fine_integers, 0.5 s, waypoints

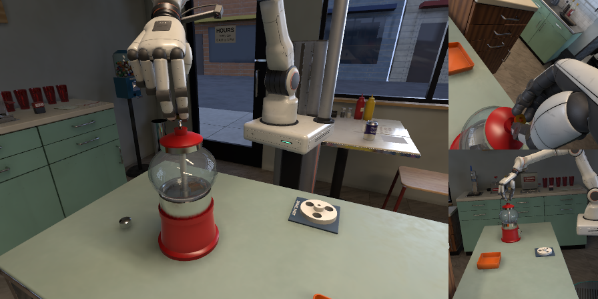R 698 102 333, 1 6 -100, 76 64 5, 10, tips 21 52 175, 33 83 177, 8 84 176, -14 62 79, -32 59 72. Base. Camera 1019 505 450, -70 -61 -38, -65 76 -1
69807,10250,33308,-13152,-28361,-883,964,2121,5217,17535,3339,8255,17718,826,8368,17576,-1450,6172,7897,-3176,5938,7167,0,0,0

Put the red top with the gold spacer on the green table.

69838,10319,31794,-13153,-28362,-733,0,2223,6610,17138,3138,7335,17398,826,7781,17310,-1505,6158,7931,-3118,5937,7159,-1,0,2
